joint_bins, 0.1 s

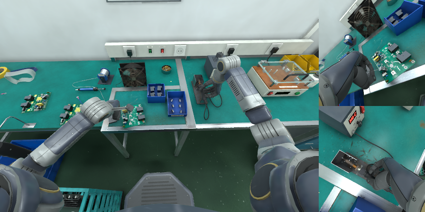R joints 42 58 -58 70 43 -92 108, 599 -281 62, 22 57 -79, 5 -81 -58, 10, tips 18 37 123, 22 63 124, 9 61 126, -12 58 122, -27 59 109. L joints 64 48 -93 118 22 -86 51, 442 192 58, -4 1 -100, -99 -9 4, 0, tips 18 -40 107, 19 -50 108, 7 -45 64, -10 -42 57, -22 -41 52. Torso joints 505. Base. Head -2 54. Camera 105 -3 606, 58 -2 -81, -4 -100 0

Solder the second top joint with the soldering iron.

128 128 128 128 128 128 128 0 128 128 128 128 128 128 128 127 127 128 128 128 128 128 128 128 128 128 128 128 128 128 1 128 128 128 128 128 128 128 128 128 128 128 128 128 128 128 128 128 128 128 128 128
